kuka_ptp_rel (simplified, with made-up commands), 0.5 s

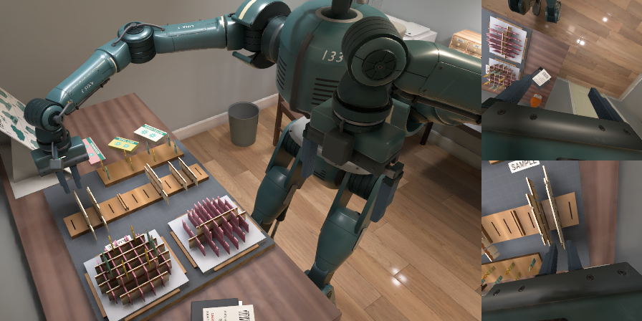R joints 89 36 -102 55 -83 79 -63, 597 -320 104, -1 0 -100, 99 -16 -1, 18. L joints 132 58 -104 103 -63 106 -133, 395 284 382, 0 0 -100, 0 100 0, 110. Torso joints 393. Base. Camera 778 477 771, -53 -56 -64, -73 69 0

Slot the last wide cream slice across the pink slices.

R: PTP_REL {A1 -2.21, A2 -0.98, A3 -0.09, A4 -1.85, A5 -0.16, A6 -1.80, A7 -0.56}
